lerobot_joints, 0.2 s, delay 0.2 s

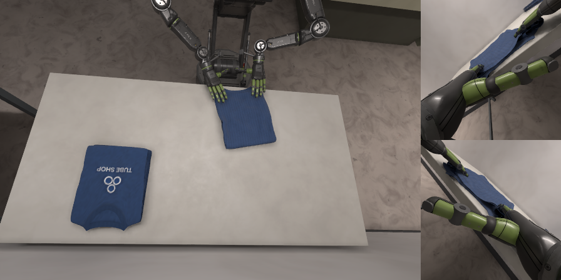R joints 64 48 -101 97 -11 -26 92, 548 -149 759, 35 18 -92, 82 41 40, 96, tips 123 3 33, 27 143 97, 4 153 102, -18 145 97, -39 125 83. L joints 64 28 -106 105 -5 -76 104, 504 59 762, 39 -1 -92, -92 4 -39, 96, tips 123 -4 34, 27 -142 98, 4 -152 103, -18 -145 97, -38 -125 83. Torso joints 384. Base. Camera 1150 -282 1740, -31 9 -95, 0 100 10
{"right_j1.pos": 63.8, "right_j2.pos": 48.3, "right_j3.pos": -101.2, "right_j4.pos": 96.8, "right_j5.pos": -11.2, "right_j6.pos": -25.6, "right_j7.pos": 92.3, "right_grip.pos": 100, "right_thumb_x.pos": 122.6, "right_thumb_y.pos": 3.1, "right_thumb_z.pos": 32.7, "right_index_x.pos": 26.9, "right_index_y.pos": 143.4, "right_index_z.pos": 96.7, "right_middle_x.pos": 4.3, "right_middle_y.pos": 152.8, "right_middle_z.pos": 102.4, "right_ring_x.pos": -17.8, "right_ring_y.pos": 145.5, "right_ring_z.pos": 97.0, "right_little_x.pos": -38.6, "right_little_y.pos": 125.3, "right_little_z.pos": 82.7, "left_j1.pos": 63.7, "left_j2.pos": 27.9, "left_j3.pos": -106.3, "left_j4.pos": 105.3, "left_j5.pos": -4.5, "left_j6.pos": -76.1, "left_j7.pos": 104.0, "left_grip.pos": 100, "left_thumb_x.pos": 122.8, "left_thumb_y.pos": -4.3, "left_thumb_z.pos": 33.7, "left_index_x.pos": 26.7, "left_index_y.pos": -142.3, "left_index_z.pos": 98.1, "left_middle_x.pos": 4.5, "left_middle_y.pos": -151.8, "left_middle_z.pos": 103.1, "left_ring_x.pos": -17.7, "left_ring_y.pos": -144.8, "left_ring_z.pos": 97.5, "left_little_x.pos": -38.3, "left_little_y.pos": -125.1, "left_little_z.pos": 82.9, "t1.pos": 383.9, "forward.pos": 0.0, "left.pos": 0.0, "turn_left.pos": 0.0}

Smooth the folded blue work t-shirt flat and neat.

{"right_j1.pos": 63.9, "right_j2.pos": 48.2, "right_j3.pos": -101.6, "right_j4.pos": 97.4, "right_j5.pos": -10.5, "right_j6.pos": -26.7, "right_j7.pos": 92.0, "right_grip.pos": 100, "right_thumb_x.pos": 122.7, "right_thumb_y.pos": 2.5, "right_thumb_z.pos": 32.5, "right_index_x.pos": 27.0, "right_index_y.pos": 143.2, "right_index_z.pos": 96.9, "right_middle_x.pos": 4.5, "right_middle_y.pos": 151.8, "right_middle_z.pos": 103.5, "right_ring_x.pos": -17.7, "right_ring_y.pos": 145.3, "right_ring_z.pos": 97.2, "right_little_x.pos": -38.6, "right_little_y.pos": 124.9, "right_little_z.pos": 83.6, "left_j1.pos": 63.8, "left_j2.pos": 28.5, "left_j3.pos": -106.4, "left_j4.pos": 105.6, "left_j5.pos": -4.3, "left_j6.pos": -75.1, "left_j7.pos": 103.8, "left_grip.pos": 100, "left_thumb_x.pos": 122.5, "left_thumb_y.pos": -2.7, "left_thumb_z.pos": 32.5, "left_index_x.pos": 26.6, "left_index_y.pos": -141.5, "left_index_z.pos": 99.0, "left_middle_x.pos": 4.6, "left_middle_y.pos": -150.5, "left_middle_z.pos": 104.7, "left_ring_x.pos": -17.7, "left_ring_y.pos": -144.6, "left_ring_z.pos": 97.7, "left_little_x.pos": -38.3, "left_little_y.pos": -124.8, "left_little_z.pos": 83.8, "t1.pos": 383.8, "forward.pos": 0.0, "left.pos": 0.0, "turn_left.pos": 0.0}
